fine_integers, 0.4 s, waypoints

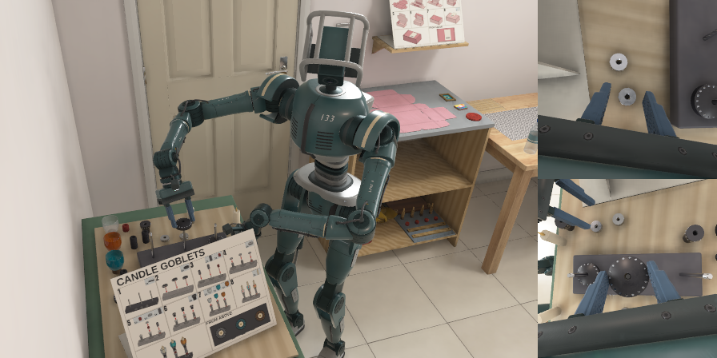R 570 -157 1019, 12 48 -87, 97 -25 0, 54. L 536 14 925, 41 -31 -86, -59 -81 1, 45. Base. Camera 1422 935 2115, -63 -54 -56, -67 74 3
56964,-15655,101871,-21866,-16970,-5753,5379,53621,1375,92451,27290,-8894,7462,4550,0,0,0

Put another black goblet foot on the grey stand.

56944,-15634,97329,-21863,-16965,-5752,4500,53616,1378,92451,27291,-8895,7463,4550,-10,5,0
